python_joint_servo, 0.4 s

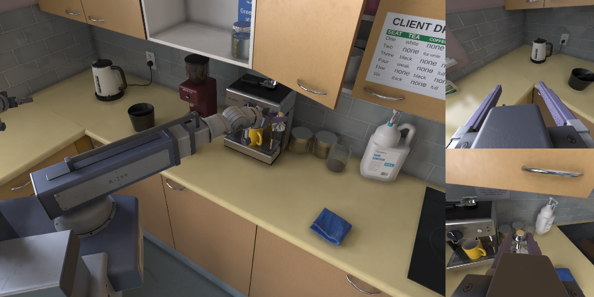R joints 67 33 34 13 -22 -15, 338 -795 1298, 44 -82 -37, -88 -48 0, 29. L joints 0 4 15 0 -27 -1, 680 170 1278, 89 0 -46, 0 -100 0, 80. Torso joints 897. Camera -498 -420 1906, 75 -15 -65, -20 -98 0
right.servo_j([1.169, 0.033, 0.034, 0.234, -0.392, -0.253])
right.gripper.move(0.029)
left.servo_j([0.004, 0.004, 0.015, 0.008, -0.476, -0.011])
left.gripper.move(0.080)
torso.move(0.897)

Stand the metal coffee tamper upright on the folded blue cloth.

right.servo_j([1.342, 0.049, 0.050, 0.416, -0.419, -0.450])
right.gripper.move(0.000)
